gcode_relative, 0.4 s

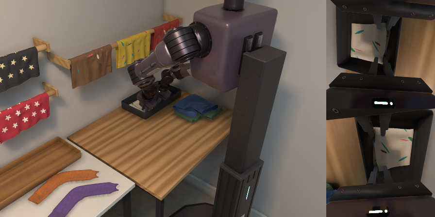R 598 -102 839, 33 11 -94, 92 19 34, 15. L 578 -3 838, 38 -17 -91, -92 -19 -34, 15. Base. Camera -620 911 1822, 63 -55 -54, -65 -76 3

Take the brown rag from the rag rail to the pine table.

T1 G91 G1 X-4.0 Y-0.8 Z30.0 A0.1 B0.0 C-0.4 S17.9
T2 G91 G1 X-4.2 Y-0.7 Z29.9 A0.0 B0.0 C0.0 S17.9
